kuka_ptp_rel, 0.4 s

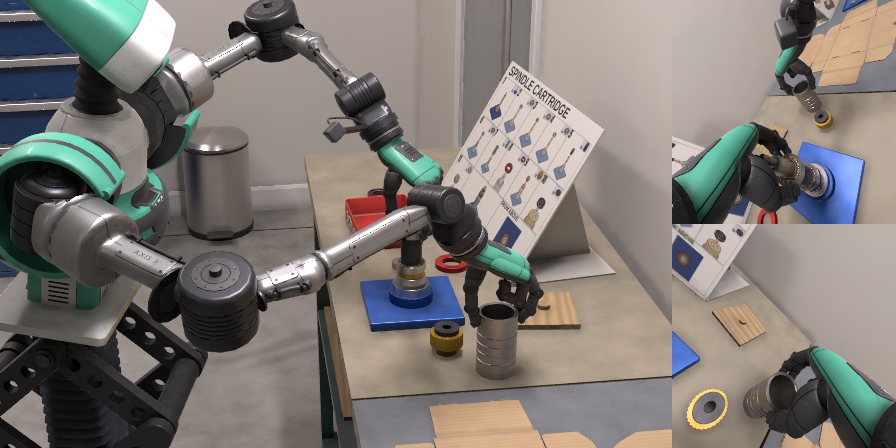R joints 85 34 -71 81 -117 65 -157, 646 -98 93, 0 0 -100, 92 39 0, 51, tips 16 13 124, 24 79 125, 6 79 125, -10 43 56, -22 42 51. L joints 124 49 -111 114 80 -53 44, 513 87 145, 1 0 -100, -89 46 -1, 39, tips 15 -17 124, 24 -72 126, 6 -71 125, -10 -43 56, -22 -42 51. Torso joints 233. Camera 600 -1528 875, -12 91 -41, 99 12 -2

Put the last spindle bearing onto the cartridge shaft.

R: PTP_REL {A1 0.02, A2 0.08, A3 0.01, A4 0.15, A5 -0.02, A6 0.04, A7 0.08}
R: GRIP(35.7)
R: SET_thumb({thumb_x -1.3, thumb_y -0.1, thumb_z 0.7})
L: PTP_REL {A1 0.12, A2 0.08, A3 0.17, A4 0.10, A5 0.14, A6 -0.21, A7 -0.04}
L: GRIP(44.5)
L: SET_thumb({thumb_x -1.9, thumb_y 25.4, thumb_z 5.0})
L: SET_index({index_x 1.6, index_y -14.6, index_z 2.0})
L: SET_middle({middle_x 0.3, middle_y -12.3, middle_z 3.1})
